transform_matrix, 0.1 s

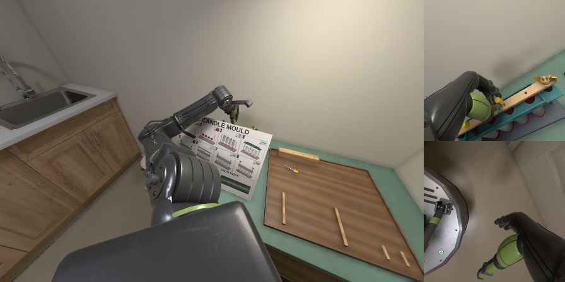R 123 -333 438, -71 23 -67, 61 -28 -74, 96, tips 15 -12 123, 21 106 124, 4 106 125, -13 107 122, -28 104 102. L 337 646 1012, 13 5 -99, -63 -76 -12, 2, tips 16 -35 124, 25 -57 126, 6 -48 122, -10 -43 56, -22 -41 51. Base. Head 73 42. Camera 44 81 1428, 22 71 -67, 96 -29 0
right matrix: 0.353 0.613 -0.707 0.123 0.934 -0.277 0.227 -0.333 -0.057 -0.740 -0.670 0.438; gripper: 0.096; thumb: 0.015 -0.012 0.123; index: 0.021 0.106 0.124; middle: 0.004 0.106 0.125; ring: -0.013 0.107 0.122; little: -0.028 0.104 0.102
left matrix: 0.763 -0.634 0.128 0.337 -0.643 -0.765 0.047 0.646 0.068 -0.118 -0.991 1.012; gripper: 0.002; thumb: 0.016 -0.035 0.124; index: 0.025 -0.057 0.126; middle: 0.006 -0.048 0.122; ring: -0.010 -0.043 0.056; little: -0.022 -0.041 0.051
base: 0.000 0.000 0.000
head: 1.273 0.730

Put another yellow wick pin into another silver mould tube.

right matrix: 0.353 0.612 -0.708 0.123 0.934 -0.277 0.227 -0.332 -0.057 -0.741 -0.669 0.437
left matrix: 0.763 -0.633 0.129 0.337 -0.642 -0.765 0.048 0.647 0.069 -0.119 -0.990 1.001; gripper: 0.000; thumb: 0.019 -0.046 0.121; index: 0.021 -0.044 0.121; ring: -0.010 -0.042 0.056; little: -0.021 -0.041 0.051
